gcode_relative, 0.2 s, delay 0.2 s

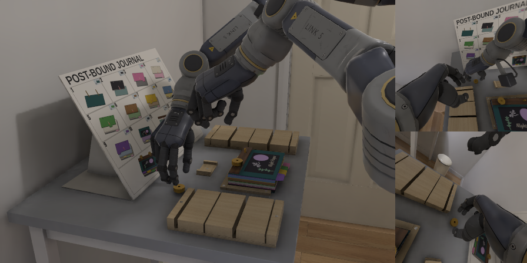R 558 122 47, 0 0 -100, 18 98 0, 43, tips 15 17 124, 24 76 125, 6 76 126, -10 40 66, -21 39 60. L 462 159 192, 9 -33 -94, -96 -30 1, 26, tips 15 -26 124, 24 -67 125, 6 -68 125, -10 -40 66, -21 -39 59. Base. Camera 281 813 414, 30 -89 -34, -95 -31 -3

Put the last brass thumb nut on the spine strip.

T1 G91 G1 X0.2 Y-1.1 Z-10.9
T2 G91 G1 X0.0 Y0.0 Z0.0 A0.0 B0.0 C0.0 S26.4
